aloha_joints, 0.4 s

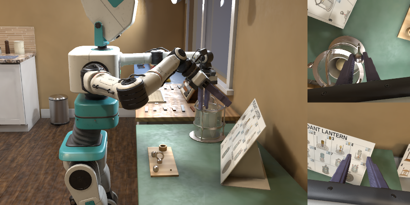R joints 92 65 -74 122 -124 79 61, 562 -292 342, 76 -5 -64, -7 -100 0, 42. L joints 90 19 -84 65 -93 96 -22, 573 122 197, 1 0 -100, -93 -38 -1, 24. Torso joints 398. Base. Camera 182 -1510 682, 8 96 -27, 100 -8 1
[1.577, 0.327, -1.462, 1.132, -1.620, 1.673, -0.382, 0.19, 1.598, 1.139, -1.294, 2.137, -2.160, 1.385, 1.069, 0.33, 0.398, 0.000, 0.000, 0.000]

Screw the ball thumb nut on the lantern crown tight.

[1.580, 0.331, -1.469, 1.131, -1.611, 1.664, -1.259, 0.00, 1.598, 1.138, -1.294, 2.136, -2.161, 1.385, 1.069, 0.33, 0.398, 0.000, 0.000, 0.000]
